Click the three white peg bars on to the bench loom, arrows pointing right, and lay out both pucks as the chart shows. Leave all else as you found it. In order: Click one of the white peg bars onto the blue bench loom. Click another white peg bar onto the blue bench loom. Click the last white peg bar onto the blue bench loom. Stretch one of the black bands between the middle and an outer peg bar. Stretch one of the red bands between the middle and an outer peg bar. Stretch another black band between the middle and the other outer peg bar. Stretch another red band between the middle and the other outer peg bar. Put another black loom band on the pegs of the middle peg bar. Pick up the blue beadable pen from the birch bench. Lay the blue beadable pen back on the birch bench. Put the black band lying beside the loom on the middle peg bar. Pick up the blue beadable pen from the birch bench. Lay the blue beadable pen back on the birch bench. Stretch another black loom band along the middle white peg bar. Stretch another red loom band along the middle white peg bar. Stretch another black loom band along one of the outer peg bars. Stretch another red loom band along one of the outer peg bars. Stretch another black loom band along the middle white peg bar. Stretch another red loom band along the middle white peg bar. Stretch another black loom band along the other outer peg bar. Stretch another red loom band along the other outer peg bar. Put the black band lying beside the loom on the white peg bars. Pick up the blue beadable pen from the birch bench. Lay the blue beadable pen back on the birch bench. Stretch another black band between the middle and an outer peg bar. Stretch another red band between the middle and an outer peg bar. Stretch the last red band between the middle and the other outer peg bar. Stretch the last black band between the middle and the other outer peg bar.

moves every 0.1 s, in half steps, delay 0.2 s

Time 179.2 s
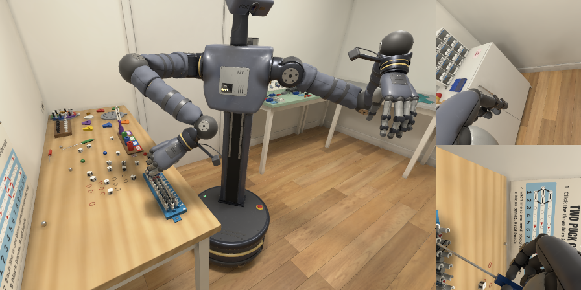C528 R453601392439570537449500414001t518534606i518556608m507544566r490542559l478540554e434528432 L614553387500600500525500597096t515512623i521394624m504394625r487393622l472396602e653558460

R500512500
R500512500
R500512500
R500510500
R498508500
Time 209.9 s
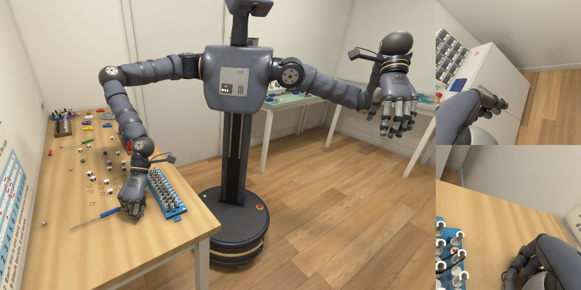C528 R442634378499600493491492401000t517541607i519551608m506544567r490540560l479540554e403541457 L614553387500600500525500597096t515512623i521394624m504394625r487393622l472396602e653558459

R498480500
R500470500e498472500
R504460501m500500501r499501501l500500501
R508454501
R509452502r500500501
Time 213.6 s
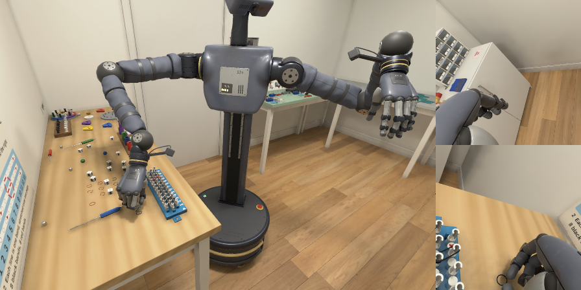C528 R440629381499600493491493401000t517536607i518558608m507543574r490540566l479539559e400538461 L614553387500600500525500597096t515512623i521394624m504394625r487393622l472396602e653558459

hold
hold
R498506498
R498510498
R498514498502500500500e505500493
R498516498e505500493
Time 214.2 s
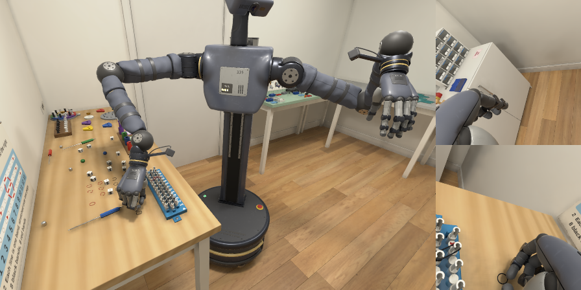C528 R440631382499600493491493401000t517536607i518558608m507543574r490540566l479539559e400539461 L614553387500600500525500597096t515512623i521394624m504394625r487393622l472396602e653558459

R498516498
R500514500
R500508500
R500506500
hold
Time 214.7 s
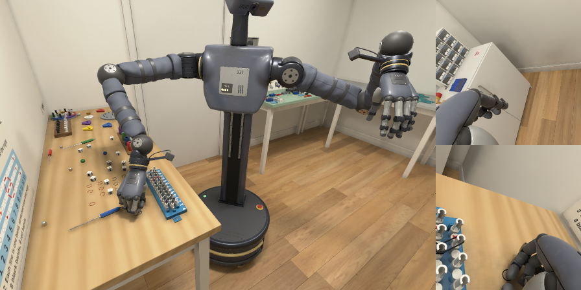C528 R440634381499600494491493401000t517536606i518558608m507543574r490540566l479539559e401540460 L614553387500600500525500597096t515512623i521394624m504394625r487393622l472396602e653558460

R500504500
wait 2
R500502500
Rt500503500i500496500
Ri500495500
Rt500504500
Rt500503500i500495499
Rt500503500
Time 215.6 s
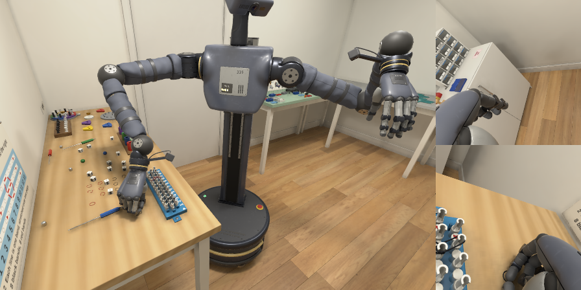C528 R440634381499600493491493401000t517540606i519553608m507543574r490540566l479539559e401541459 L614553387500600500525500597096t515512623i521394624m504394625r487393622l472396602e653558460

Rt500503500i500496499
Rt501504500i501496499
Ri501496499
R498502500t500502500
Rt500502498i500497498m500500499r500500499
Rt501505497i501495497m500500497r500500497l501500498
hold
Rm500500497r500500497l501500497
Rm500500497r500500497
Rm500500497l500500497
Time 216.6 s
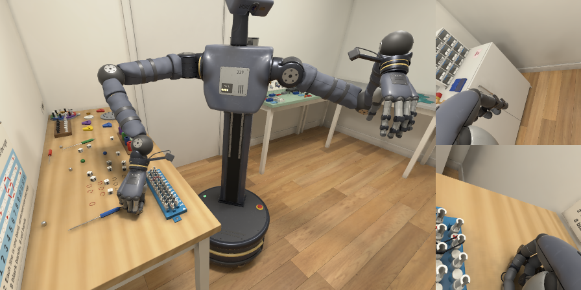C528 R440634381499600493490493401000t518541607i520551608m507543571r490540563l479539557e401540460 L614553387500600500525500597096t515512623i521394624m504394625r487393622l472396602e653558459

Rt500504497m500500497r500500497
R500498500t500504498m500500497l500501498
R500492500i500496498r499501498
R502478500m500501499l500501499
R502464500t500504498r499502499l500501500
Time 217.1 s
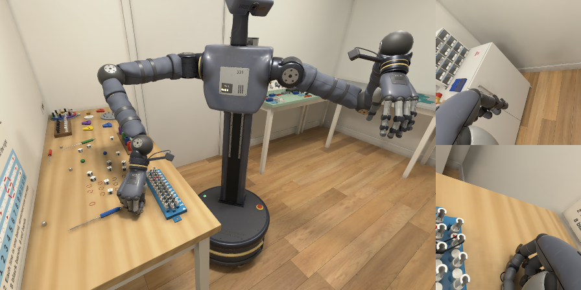C528 R440634381499600494491494401000t518541607i520551608m507544566r490540559l479540554e401540460 L614553387500600500525500597096t515512623i521394624m504394625r487393622l472396602e653558459

R506450501r500501500e490480514
R508442501m500500501e488476514
R510446500e494474511
R511460502i500497498
R508474499
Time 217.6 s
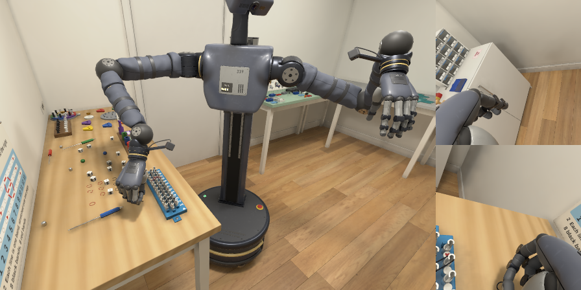C528 R441622382499600493491493401000t518541607i520551608m507544567r490542559l478541554e398535462 L613553387500600500525500597096t515512623i521394624m504394625r487393622l472396602e653558460

hold
Rt500503498r500500501
hold
hold
hold
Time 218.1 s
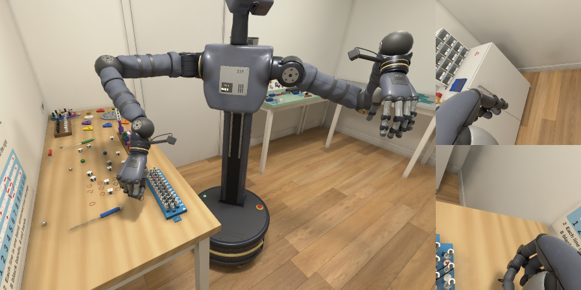C528 R442618382499600494490493401000t518541607i520551608m507544567r490541560l478541554e398533463 L613553387500600500525500597096t515512623i521394624m504394625r487393622l472396602e653558460

R493520497
R485542495l500500501
R482558493
R483558495
R491544504
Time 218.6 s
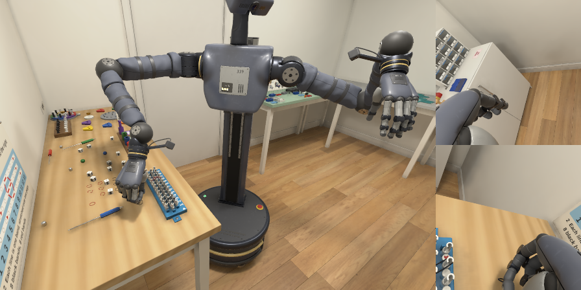C528 R440626380499600494490494401000t518541607i520551608m507544567r490542560l478541554e399537462 L614553387500600500525500597096t515512623i521394624m504394625r487393622l472396602e653558460

R496528511i500497498m500500501
R500516510t500501498i500499498m500499502r500499501l501499501
R500512510t500498499i499503499m500499505r500498503l500500502e498502502
R501506506t500496500i499506500m500500502r500498504l500500502
Rt500496500i499506500m500500502l500500502
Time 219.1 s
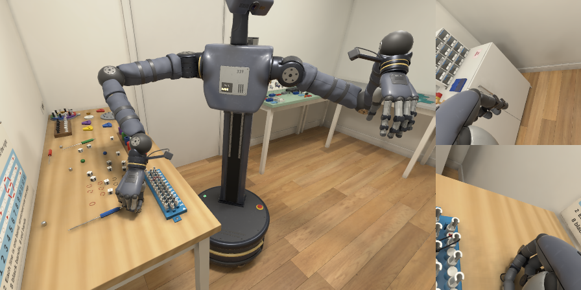C528 R439633382499600493490493401000t517540606i519552608m507543569r490540562l478540556e399542462 L614553387500600500525500597096t515512623i521394624m504394625r487393622l472396602e653558460

R500498500m500500502r500500502l500500502
R500494502
R500486502m500500502r500501501l500500501
R501480504m499500502r500501501l501499502
R501482504
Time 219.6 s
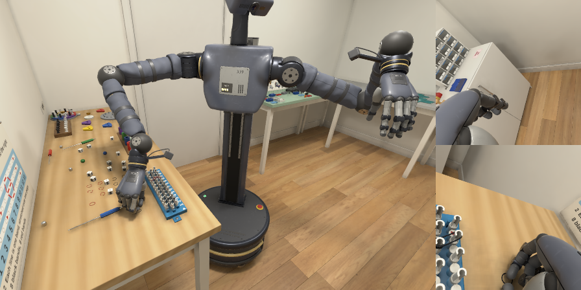C528 R439633383499600493490493401000t517537606i518558608m507543573r490540565l478540558e399542462 L614553387500600500525500597096t515512623i521394624m504394625r487393622l472396602e653558460

R498486502m500500501l501499501
R498492500
hold
hold
R500500502
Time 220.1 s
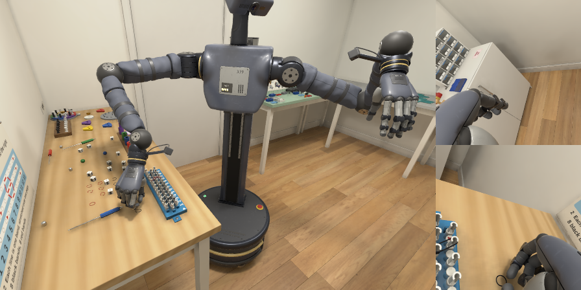C528 R439629383499600493491493401000t517536606i518558608m507543574r490540566l479539560e398540464 L614553387500600500525500597096t515512623i521394624m504394625r487393622l472396602e653558460

hold
R501500504
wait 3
R500504500
R500510498500498498500
R498516498
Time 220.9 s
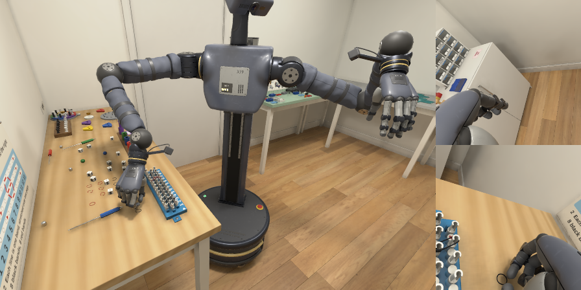C528 R439629384499600493490493401000t517536606i518558608m507543574r490540566l479539560e398540464 L614553387500600500525500597096t515512623i521394624m504394625r487393622l472396602e653558460

R498518498
R500516498
R500512500
R498510500
R498506500
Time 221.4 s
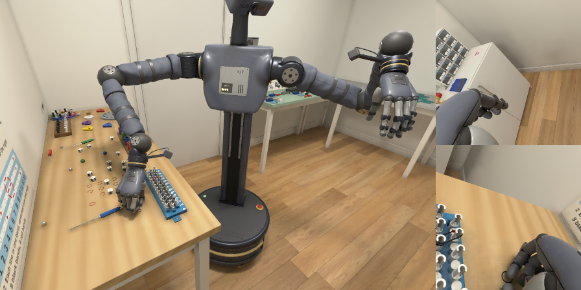C528 R439634383500600493491493401000t517536606i518558608m507543574r490540566l479539560e398543464 L614553387500600500525500597096t515512623i521394624m504394625r487393622l472396602e653558460

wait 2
Rt500500501
R500500500t500503501i500496500
Ri500495500
Rt500504500
Rt500503500i501495500
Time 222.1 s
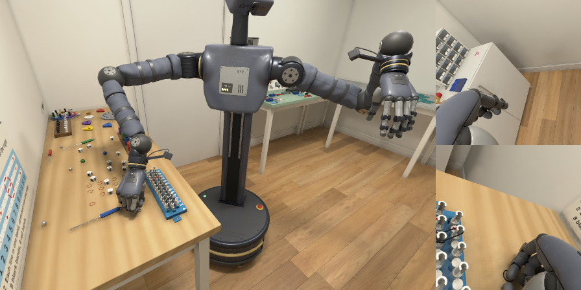C528 R438634383500600493491493401000t517539606i519555608m507543574r490540566l479539560e398543464 L614553387500600500525500597096t515512623i521394624m504394625r487393622l472396602e653558460

Rt500503500i501495499
Rt500503500
Rt500504500i500495499
Rt500505500
hold
Rt501503498i501497498
R498500500t501505496i501495496m500500497r500500498l500500498
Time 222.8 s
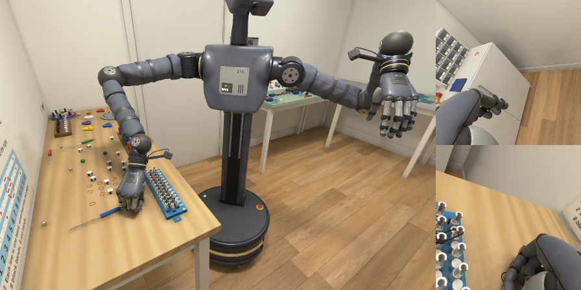C528 R439634383500600493491493401000t517542608i519551609m507543574r490540566l479539560e398543464 L614553387500600500525500597096t515512623i521394624m504394625r487393622l472396602e653558460

R498496500r500500497l500500497
R500488500t501505497m500500497
R502480500m500500497r500500497l500500497e498484500
R504468499i501496497m500500497r500500497e498478500
R506460499m500500497l500501498e496474503
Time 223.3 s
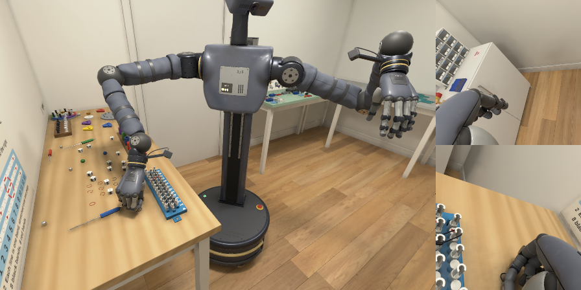C528 R438632383500600493491493401000t517541607i519551608m507543570r490540563l479539557e398541464 L614553387500600500525500597096t515512623i521394624m504394625r487393622l472396602e653558460

R510452500m500501498r500501498e496472503
R514454501t501504498e496472503
R516458499e498474500
R514468497e500482498
R508484499e502492500
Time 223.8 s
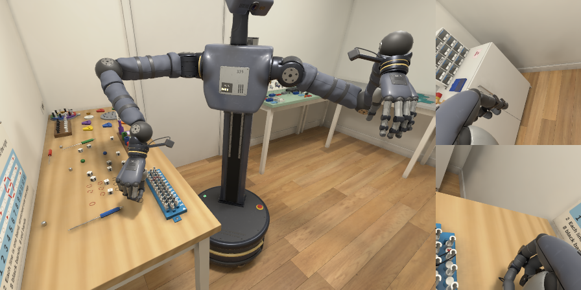C528 R441621383500600493491493401000t517541607i519551608m507544567r490541560l478540555e397536465 L614553387500600500525500597096t515512623i521394624m504394625r487393622l472396602e653558460

R504494501e500496500
Re500498500
R500500500
R498504498
R493520493
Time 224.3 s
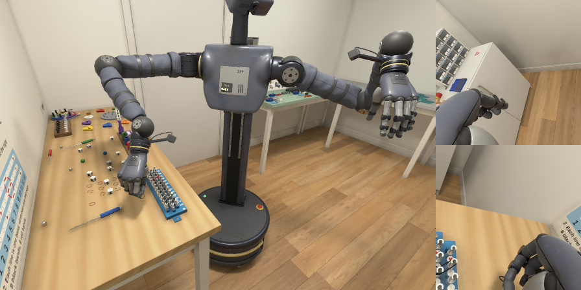C528 R442618383500600493491493401000t517541607i519551608m507544567r490541560l478540555e397533464 L614553387500600500525500597096t515512623i521394624m504394625r487393622l472396602e653558460

R488540488
R483556487
R481558487e510534488
R487546498e507526493
R497528507e500518502
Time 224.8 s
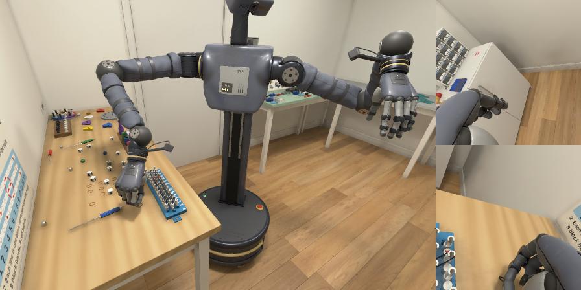C528 R439629381500600494491494401000t517541607i519551608m507544567r490541560l478540555e399539462 L614553387500600500525500597096t515512623i521394624m504394625r487393622l472396602e653558460

R502516512t500502498i500498498m500500502r500500502l500500501e499514504
R502510510t500498499i499503499r500499504l501499502e499510504
R499508506t500495499i499506499m499501504r500499505l501498503e498502502
Ri499506500m499500502r500500504l501499503
R500498500m500500502r500500502l500500502
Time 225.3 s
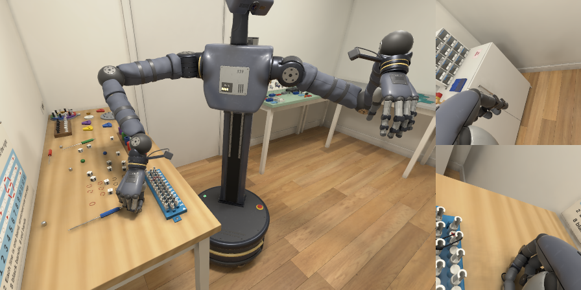C528 R439634383500600493491493401000t517539606i519554607m507544570r491540563l479539557e399542463 L614553387500600500525500597096t515512623i521394624m504394625r487393622l472396602e653558460

R502494502m500500502r500500502
R501486504l500500501
R501480504m500500502
R499480504
R498486502m500499501
